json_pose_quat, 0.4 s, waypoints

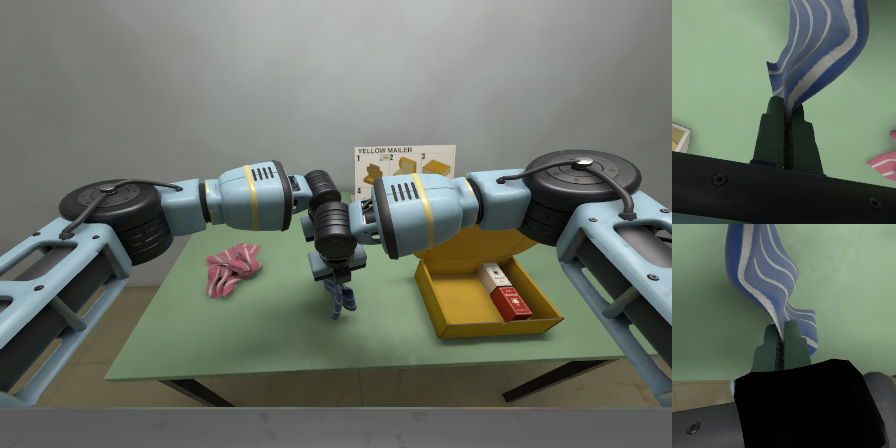R 425 -7 980, 21 -4 -98, 27 -96 10, 4. L 540 22 975, 20 -4 -98, -27 96 -10, 4. Base. Head 0 42. Camera 110 0 1439, 74 0 -67, 0 -100 0
{"right": {"position": [0.425, -0.007, 0.980], "rotation": [0.034, 0.985, 0.139, 0.101], "gripper": 0.004}, "left": {"position": [0.540, 0.022, 0.975], "rotation": [0.097, -0.140, 0.985, -0.037], "gripper": 0.004}, "base": [0.000, 0.000, 0.000], "head": [0.000, 0.732]}

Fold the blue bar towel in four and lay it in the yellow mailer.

{"right": {"position": [0.408, -0.028, 1.002], "rotation": [0.088, 0.932, 0.326, 0.133], "gripper": 0.006}, "left": {"position": [0.487, 0.037, 0.997], "rotation": [0.128, -0.328, 0.932, -0.086], "gripper": 0.000}}
